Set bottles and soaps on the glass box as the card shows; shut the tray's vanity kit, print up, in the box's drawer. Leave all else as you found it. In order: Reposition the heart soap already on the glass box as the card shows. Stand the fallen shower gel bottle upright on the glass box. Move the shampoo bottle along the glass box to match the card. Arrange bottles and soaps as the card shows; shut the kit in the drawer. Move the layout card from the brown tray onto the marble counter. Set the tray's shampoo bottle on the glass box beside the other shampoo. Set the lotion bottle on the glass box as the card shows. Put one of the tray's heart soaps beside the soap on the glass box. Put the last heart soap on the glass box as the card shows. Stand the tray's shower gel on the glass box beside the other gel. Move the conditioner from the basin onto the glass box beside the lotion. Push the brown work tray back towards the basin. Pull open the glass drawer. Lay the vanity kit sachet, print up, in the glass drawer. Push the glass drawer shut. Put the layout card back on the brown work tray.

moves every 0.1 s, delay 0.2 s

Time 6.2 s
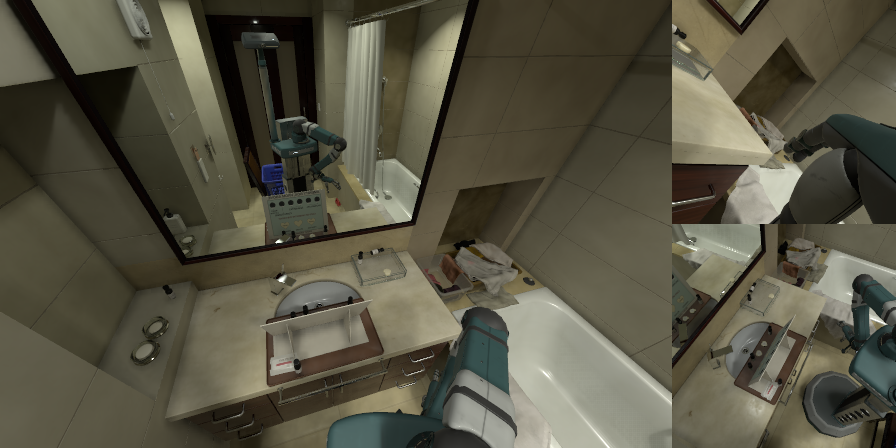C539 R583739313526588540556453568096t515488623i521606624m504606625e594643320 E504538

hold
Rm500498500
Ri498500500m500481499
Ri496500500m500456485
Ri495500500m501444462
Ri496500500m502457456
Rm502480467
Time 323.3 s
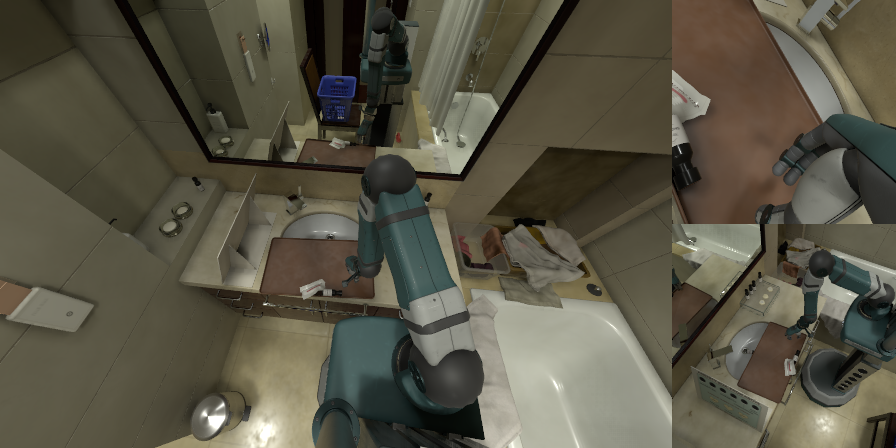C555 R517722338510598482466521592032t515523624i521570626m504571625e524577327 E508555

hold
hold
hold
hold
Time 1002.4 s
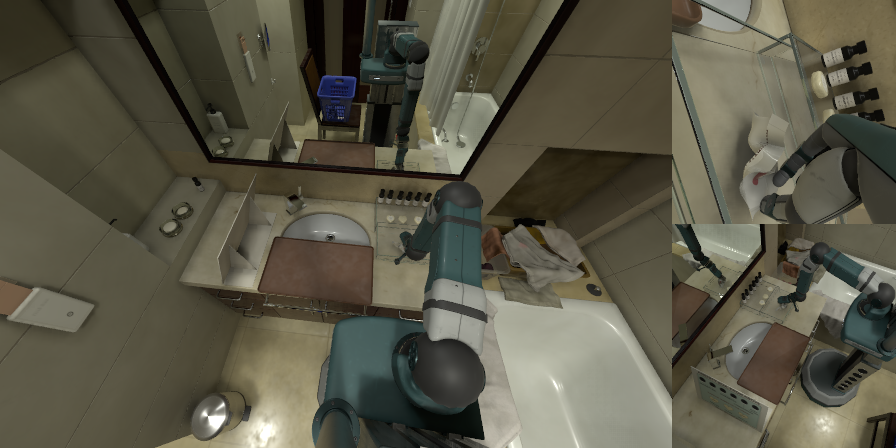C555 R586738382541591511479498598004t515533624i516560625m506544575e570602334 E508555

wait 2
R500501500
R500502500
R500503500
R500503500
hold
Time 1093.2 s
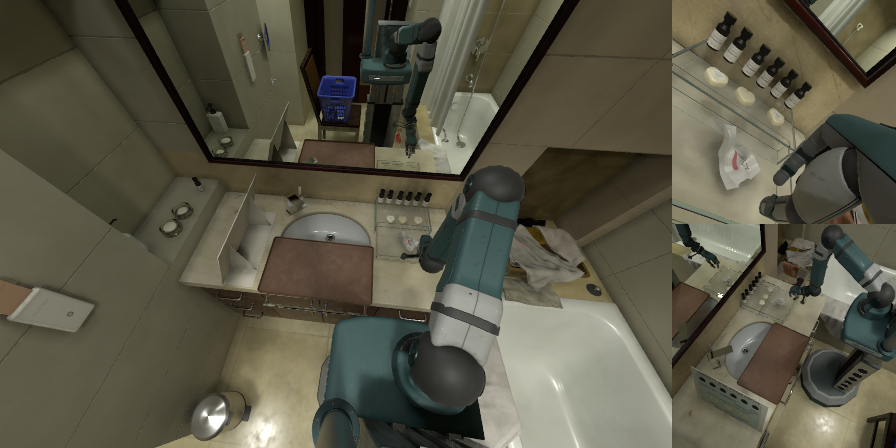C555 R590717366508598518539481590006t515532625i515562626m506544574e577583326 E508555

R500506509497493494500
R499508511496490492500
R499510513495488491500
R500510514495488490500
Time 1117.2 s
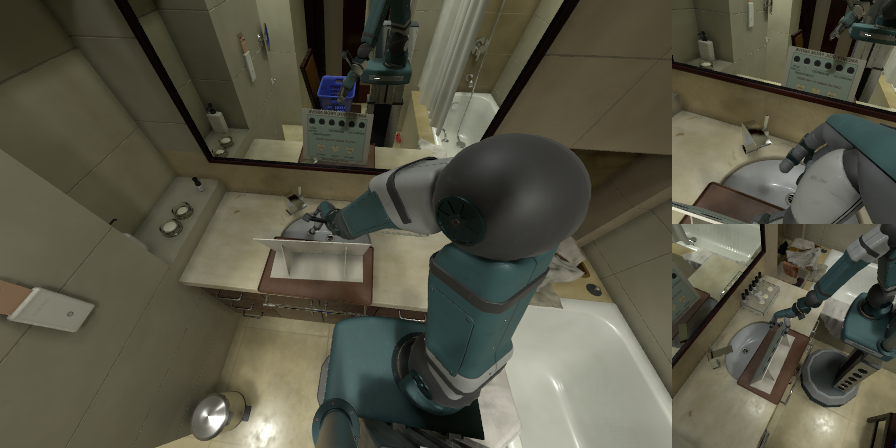C555 R480651353445584503515507599032t515514624i515579625m507544574e532535278 E508555

hold
hold
hold
hold
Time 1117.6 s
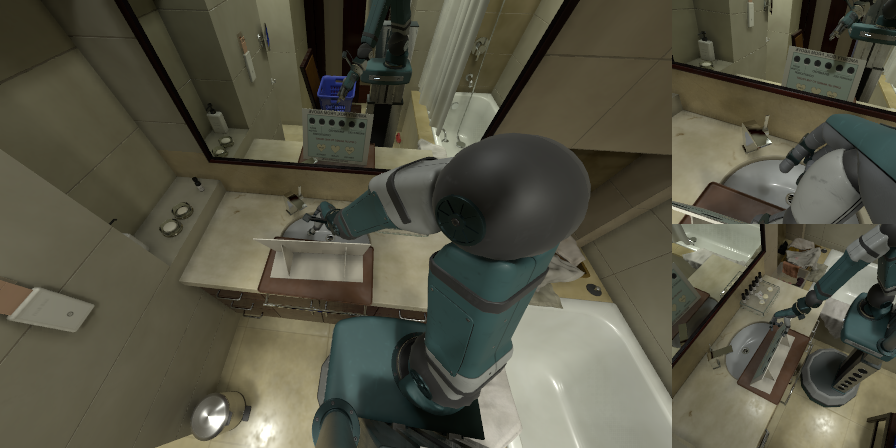C555 R480651353445584503515507599032t515514624i515579625m507544574e532535279 E508555

hold
hold
hold
hold
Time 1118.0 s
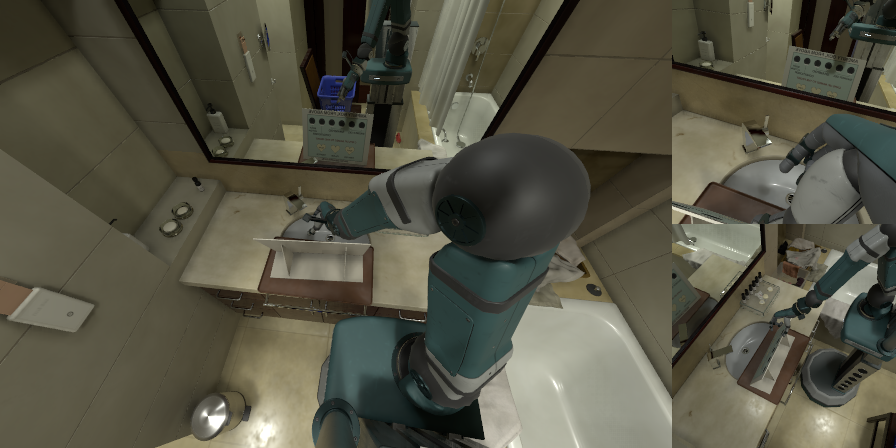C555 R480651353445584503515507599032t515514624i515579625m507544574e532535279 E508555

done
